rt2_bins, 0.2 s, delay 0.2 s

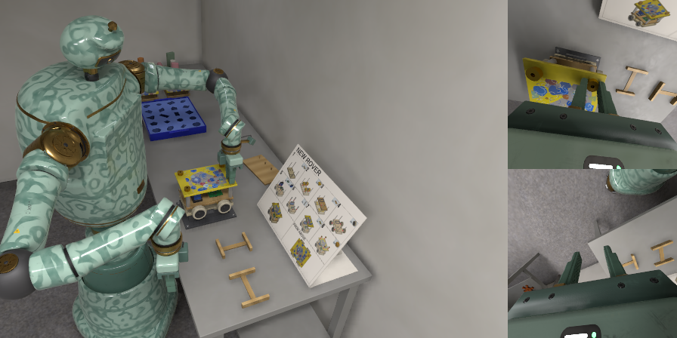R 373 -368 223, 1 0 -100, -26 97 0, 42. L 435 120 177, 0 -1 -100, 50 -86 1, 19. Base. Camera 602 -929 1008, -6 80 -59, 99 12 6

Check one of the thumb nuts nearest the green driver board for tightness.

0 128 128 128 128 128 128 157 128 128 128 129 127 113 233 128 128 128
